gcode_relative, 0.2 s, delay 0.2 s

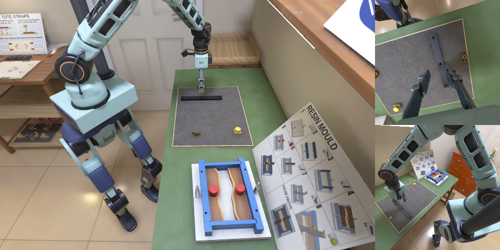R 202 489 106, 1 0 -100, -63 77 0, 46. Base. Camera 765 -234 709, -49 52 -70, 76 65 -4

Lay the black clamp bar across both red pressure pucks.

G91 G1 X-0.8 Y0.4 Z-3.5
